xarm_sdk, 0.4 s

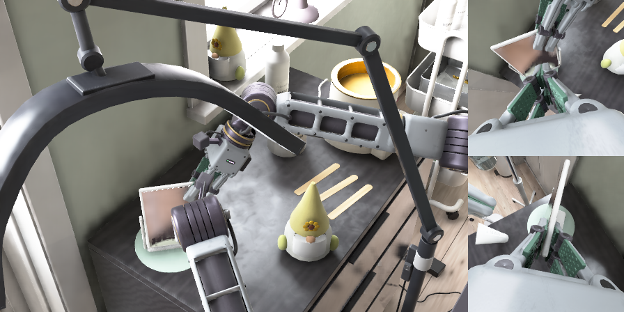R 754 -91 145, 30 50 -81, 72 -68 -15, 8. L 691 -10 175, 48 -47 -74, -71 -71 -1, 0. Camera 161 559 1064, 44 -58 -68, -80 -59 -2
right.set_servo_cartesian([753.7, -90.8, 144.9, -169.3, -34.2, 40.6])
right.set_gripper_position(58)
left.set_servo_cartesian([691.5, -10.2, 174.6, -179.6, -41.9, -45.3])
left.set_gripper_position(0)

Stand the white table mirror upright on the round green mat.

right.set_servo_cartesian([748.3, -85.8, 143.1, -172.7, -34.4, 42.6])
right.set_gripper_position(272)
left.set_servo_cartesian([691.5, -10.3, 174.8, -179.5, -41.9, -45.3])
